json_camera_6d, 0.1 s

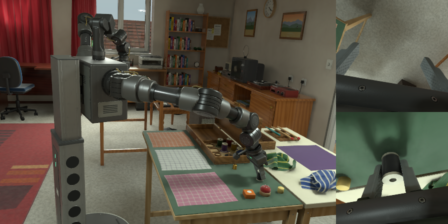R 429 289 1334, 33 88 33, -21 -28 94, 31. L -306 -229 1973, -5 96 27, -51 -26 82, 110. Base. Camera 642, 5 -96 -27
{"right": {"position": [0.429, 0.289, 1.334], "rotation": [-0.921, 0.378, -0.095, -0.211, -0.277, 0.938], "gripper": 0.031}, "left": {"position": [-0.306, -0.229, 1.973], "rotation": [-0.856, 0.096, -0.507, -0.514, -0.255, 0.819], "gripper": 0.110}, "base": [0.000, 0.000, 0.000]}

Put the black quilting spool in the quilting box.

{"right": {"position": [0.430, 0.263, 1.327], "rotation": [-0.921, 0.379, -0.094, -0.210, -0.277, 0.938], "gripper": 0.026}, "left": {"position": [-0.307, -0.229, 1.973], "rotation": [-0.857, 0.097, -0.507, -0.514, -0.255, 0.819], "gripper": 0.110}, "base": [0.000, 0.000, 0.000]}
